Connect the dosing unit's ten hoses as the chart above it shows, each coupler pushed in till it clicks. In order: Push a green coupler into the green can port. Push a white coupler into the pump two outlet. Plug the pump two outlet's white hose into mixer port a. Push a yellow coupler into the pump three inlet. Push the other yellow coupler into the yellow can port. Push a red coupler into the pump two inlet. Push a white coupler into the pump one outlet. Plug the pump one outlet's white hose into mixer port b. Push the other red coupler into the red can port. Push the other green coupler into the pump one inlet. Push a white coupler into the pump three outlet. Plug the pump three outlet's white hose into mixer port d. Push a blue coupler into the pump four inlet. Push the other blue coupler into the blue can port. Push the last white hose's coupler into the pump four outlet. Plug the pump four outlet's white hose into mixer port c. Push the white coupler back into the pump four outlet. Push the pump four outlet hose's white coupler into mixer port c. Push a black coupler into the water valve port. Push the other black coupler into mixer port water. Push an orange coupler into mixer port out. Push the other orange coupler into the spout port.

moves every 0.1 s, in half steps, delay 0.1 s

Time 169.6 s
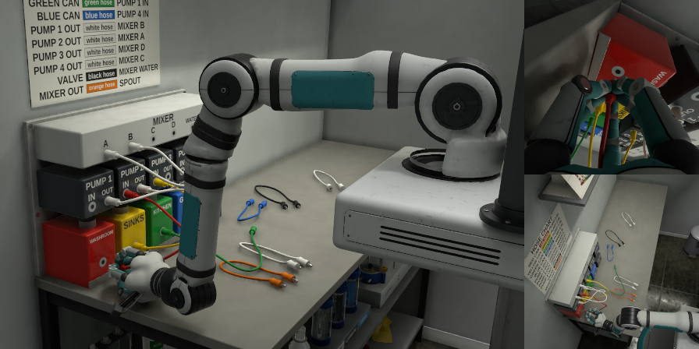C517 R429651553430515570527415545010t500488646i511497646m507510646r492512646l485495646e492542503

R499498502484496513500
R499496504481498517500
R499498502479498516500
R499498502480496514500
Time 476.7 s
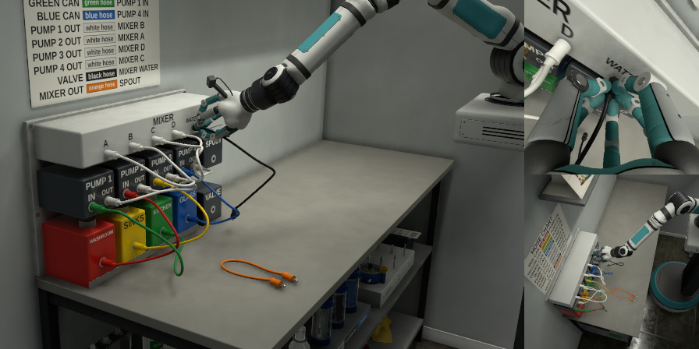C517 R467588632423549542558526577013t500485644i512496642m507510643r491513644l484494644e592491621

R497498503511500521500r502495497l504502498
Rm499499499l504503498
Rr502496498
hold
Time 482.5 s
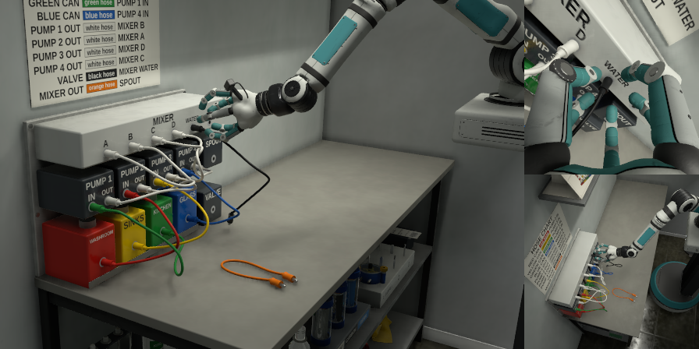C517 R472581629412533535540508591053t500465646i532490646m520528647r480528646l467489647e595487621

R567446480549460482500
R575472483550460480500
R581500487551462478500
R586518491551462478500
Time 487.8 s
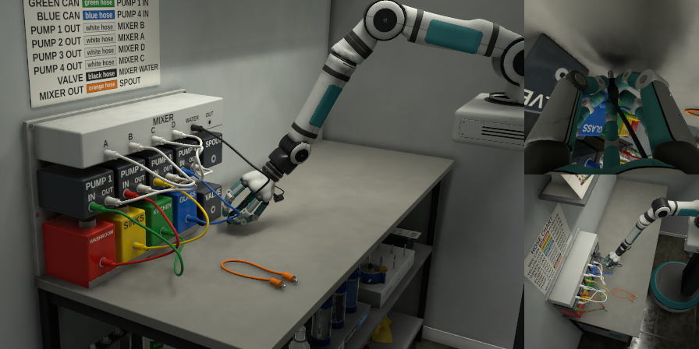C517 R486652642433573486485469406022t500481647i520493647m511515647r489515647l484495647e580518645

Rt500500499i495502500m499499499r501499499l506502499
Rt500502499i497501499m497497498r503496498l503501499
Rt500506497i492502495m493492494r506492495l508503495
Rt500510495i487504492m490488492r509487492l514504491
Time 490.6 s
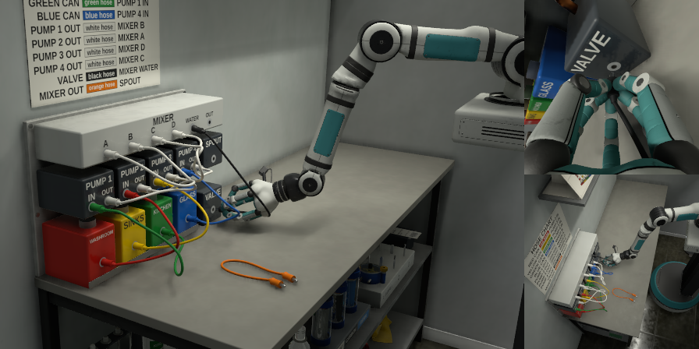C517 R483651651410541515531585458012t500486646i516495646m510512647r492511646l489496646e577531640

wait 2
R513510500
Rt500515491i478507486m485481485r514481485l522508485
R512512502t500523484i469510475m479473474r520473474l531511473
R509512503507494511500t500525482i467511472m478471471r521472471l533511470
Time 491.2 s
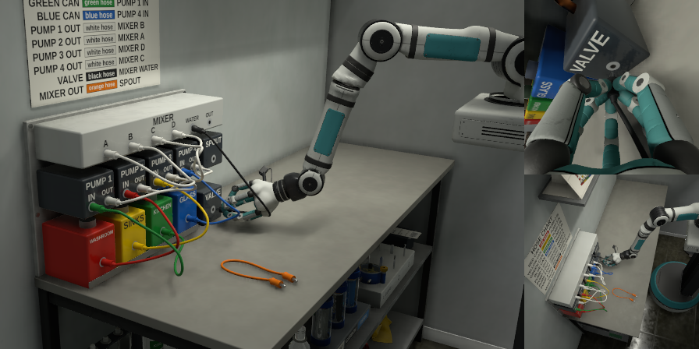C517 R483651651410541515532585458012t500486646i516495646m510512647r492511646l489496646e577531640

R509514503508494514500i466511472r521472471
R509516503508494514500m478471471
R512516502
R514516503508494514500
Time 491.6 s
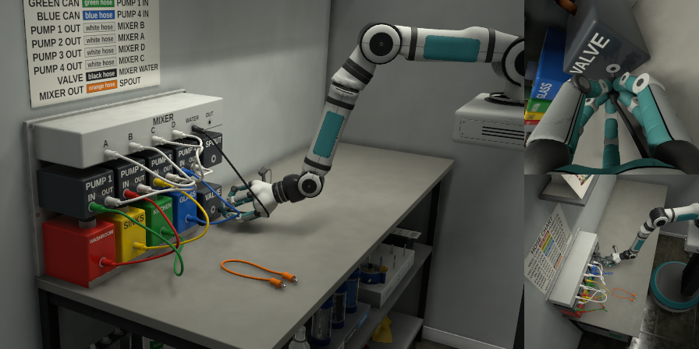C517 R482652652409539516530586459011t500487645i515496646m510512646r492510646l490496646e577533640

R511516504
R511518504508494514500
R511516504
R509514505
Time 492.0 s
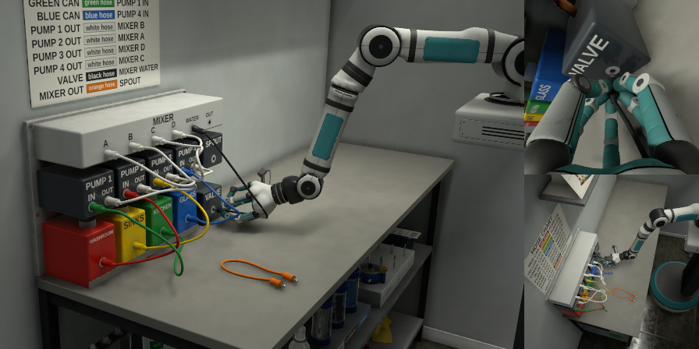C517 R481652653409538516529587460011t500487645i515496646m510512646r492510646l490496646e577534640

R506514507
R505514504
R505512504
R504512506
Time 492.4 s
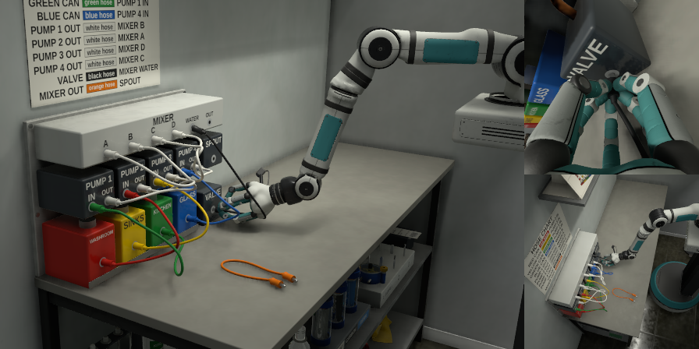C517 R480653654409537517528587460011t500487645i515496646m510512646r492510646l490496646e577535641

R502512505
R500510506
R500510506
R497508508
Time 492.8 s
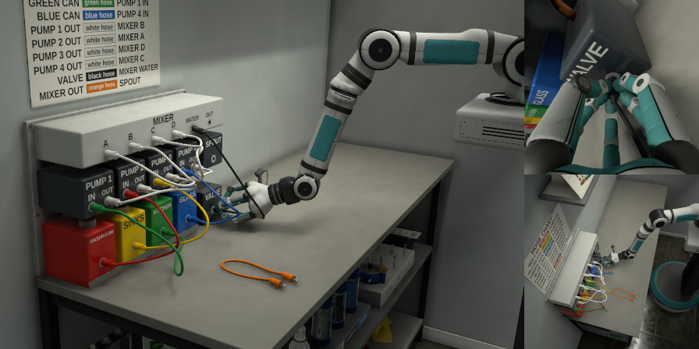C517 R479653654409537516528587461011t500487645i515496646m509512646r492510646l490496645e577536641

R495508509
R492506510
R491506512505494510500
R490504511
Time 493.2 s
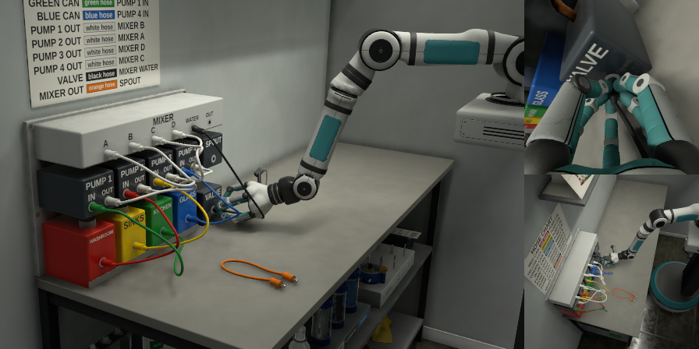C517 R478653655408537516528588461011t500488645i515496646m509512646r492510646l490497645e577537641

R490504511
hold
hold
hold
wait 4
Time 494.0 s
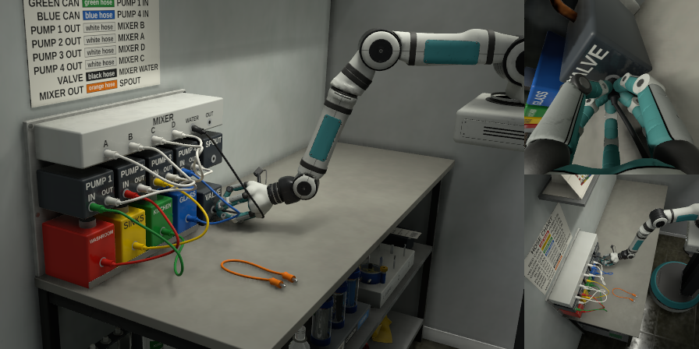C517 R478653655408537516529588461011t500488645i515497645m509513646r492510646l490497645e577537642

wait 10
R490506511
R493508508505498515500
R496510505508500518500
R501510503509500516500
R504512501509500516500
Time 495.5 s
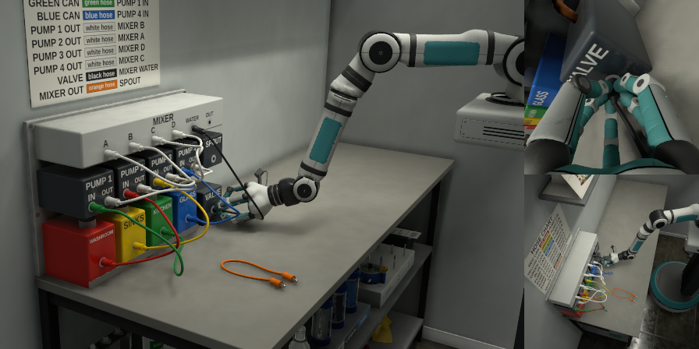C517 R478653655408534518526589462011t500488645i515497645m509513646r491510646l490497645e577538641

R509514499510500519500
R508514501510498519500
R505512504
R502510507
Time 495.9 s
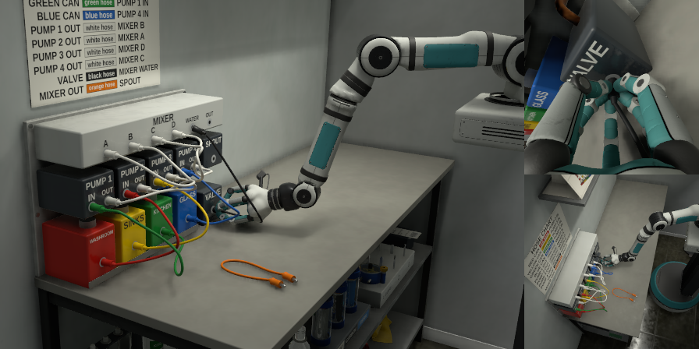C517 R478653654407530523520590463011t500488645i515497646m509512646r491510646l490497645e577541638

R499510508
R496510511508494514500
R493508512
R494508511
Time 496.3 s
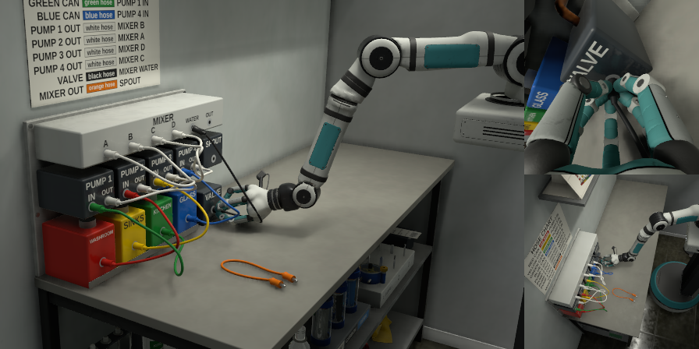C517 R478653655407530523520590462011t500488645i515497645m509513646r491510646l490497645e577541638

R494506511
hold
hold
hold
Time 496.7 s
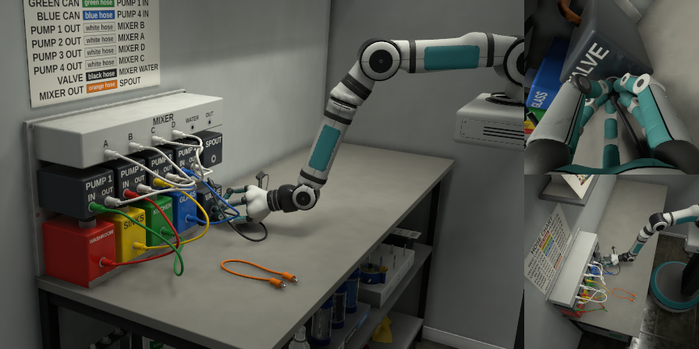C517 R477653655407528522519592465011t500488645i515497645m509512646r491510646l490497645e577543639

hold
hold
hold
hold
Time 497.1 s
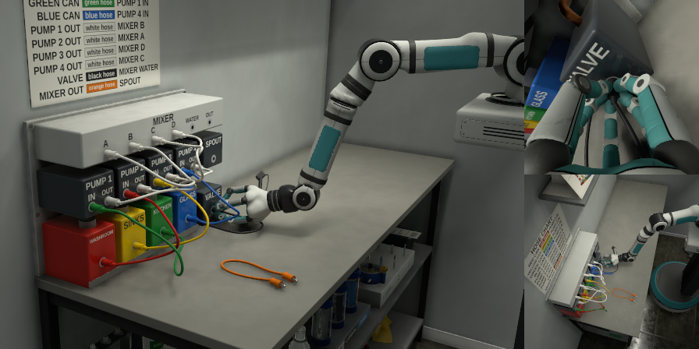C517 R477653655406528522519592466011t500488645i515497645m508512646r491510646l490497645e577543639

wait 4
R495504507
R497504508500498506500
R494504511500494506500
R491504514501490509500
R486504516501488509500
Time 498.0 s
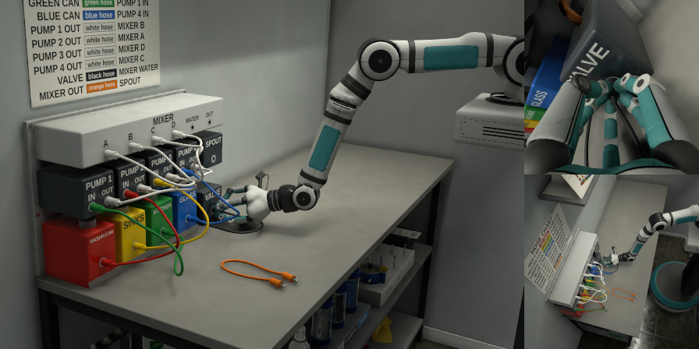C517 R477653655406528521520592466011t500488645i515497645m508513646r491510646l490497645e577543640

R484506513502496511500
R483506511505508517500
R482506508502514511500
R482504508495516502500
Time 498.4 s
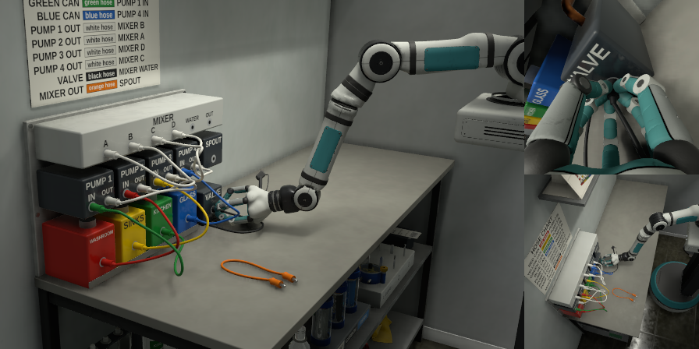C517 R477653655405525521518593469011t500488645i515498645m508512646r490509646l490496645e577545640

R481502510490508498500
R482498515489496496500
R484500515494492500500
R484502515501496509500
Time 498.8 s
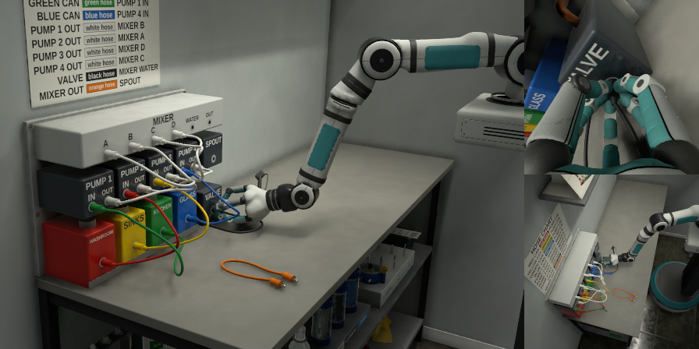C517 R477653655408531523522591465011t500488644i515498645m508513647r491509646l490497645e577541639

R483504513502500511500
hold
hold
hold
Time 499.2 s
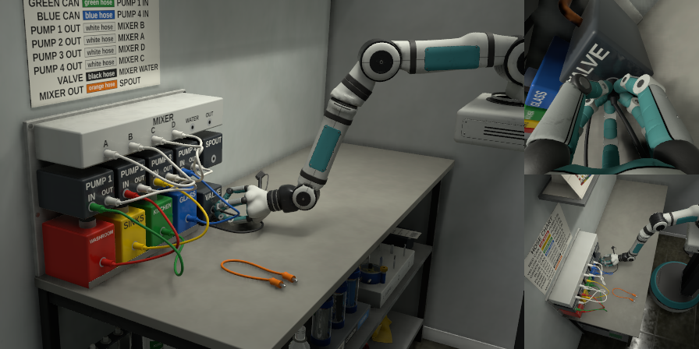C517 R477653655406528522520592466011t500489644i515498645m508513646r490509646l490497645e577543640

R485502512498502506500
R488504510
R484504513500496506500
R482504515501492509500
R482504515502502513500
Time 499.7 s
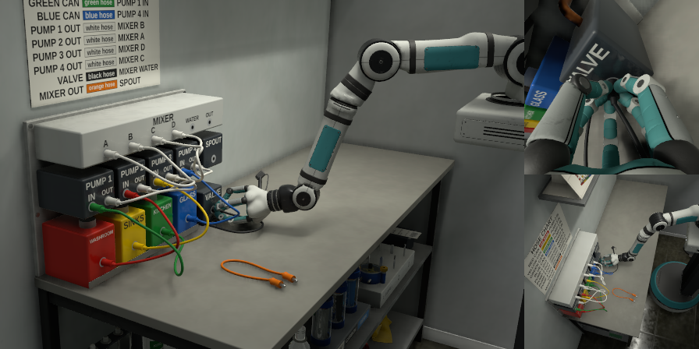C517 R477653655406527521520592467011t500489644i515498645m508513646r490509646l490497645e577543640

R481506512501512515500
R479504510497516508500
R479504510492516499500
R478500513489504496500
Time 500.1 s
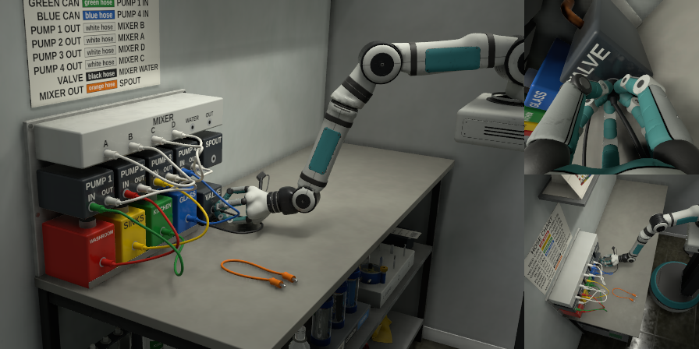C517 R477653655407526526518593468011t500489644i515499645m508513647r490509646l490497645e577544638

R479500516489492496500
R481502517497492503500
R479504516502498511500
hold
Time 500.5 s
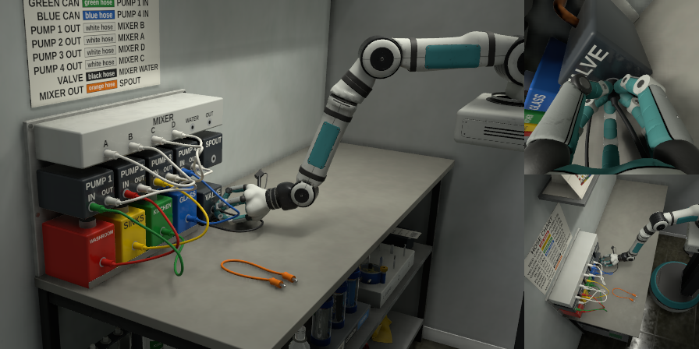C517 R477653655407530523521591465011t500489644i515499645m508513647r490509646l490497645e577542639

R480502514501502504500
hold
hold
hold
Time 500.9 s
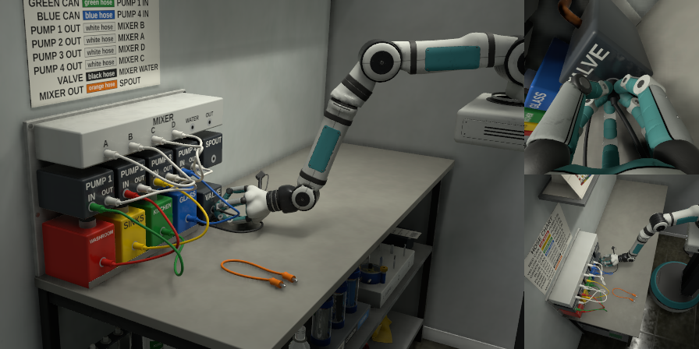C517 R477653655407528524519592466011t500489644i515499645m508513647r490509646l490497645e577543639

R483504511498500506500
R488504510500500506500
R493504508
R495506507500500506500
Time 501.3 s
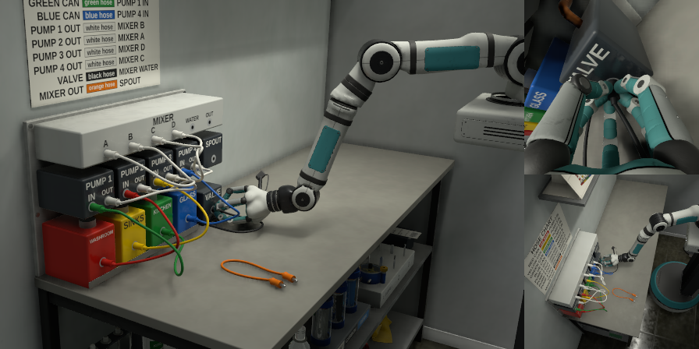C517 R477653655407527524518593467011t500489644i515499645m508513647r490509646l490497645e577544639

R501506504502498507500
R505508504502498507500
R508508503502498507500
R505508504
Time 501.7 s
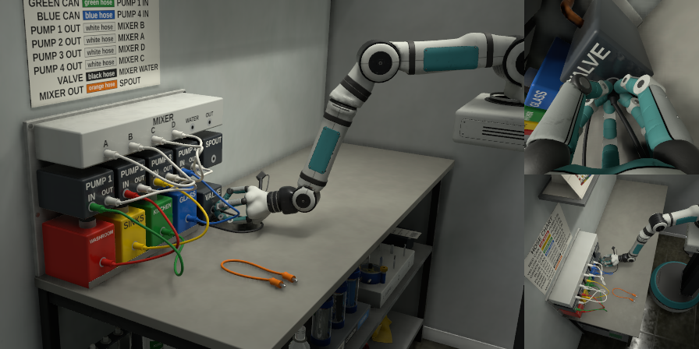C517 R477653655406526524517593468011t500489644i515499645m507513647r490509646l490496645e577544638

R500508506
R497508508
R495506509
R492506510
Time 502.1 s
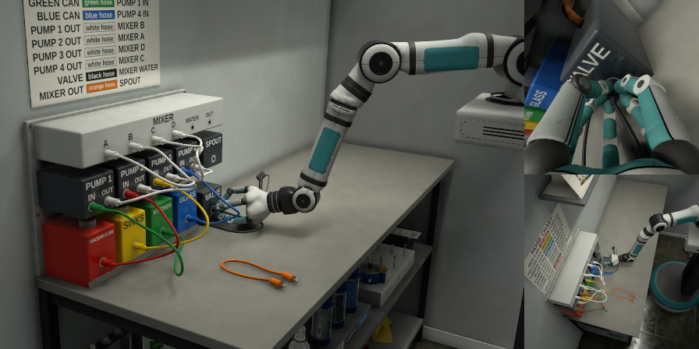C517 R477653655406526524518593468011t500488644i515499645m507513647r490508645l490496645e577544638

R489504513
R486504514
R484504513
hold
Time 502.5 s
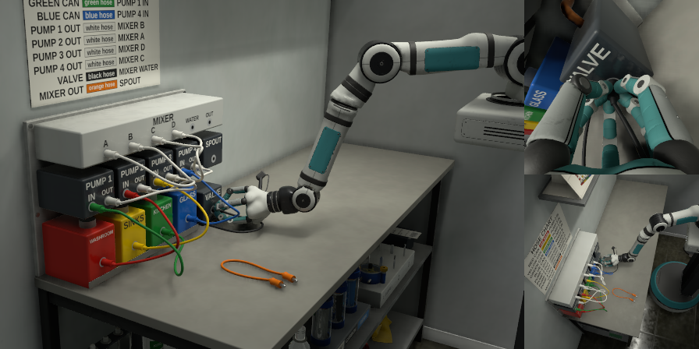C517 R477653655406526524518593469011t500489644i515499645m507513647r490509645l490496645e577544639

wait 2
R487504512
R490504511499496504500
R486504514500490506500
R486504516501488509500
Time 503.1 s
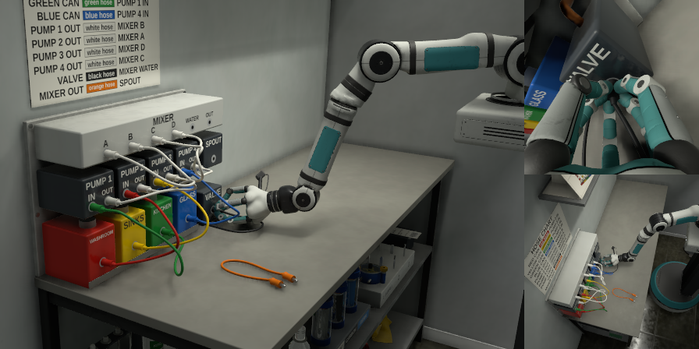C517 R477653655406527522519593469011t500489644i515499645m507513647r490509646l490496645e577544639

R484504515502498511500
R483506511503510514500
R481504510498516506500
R481504510492514499500
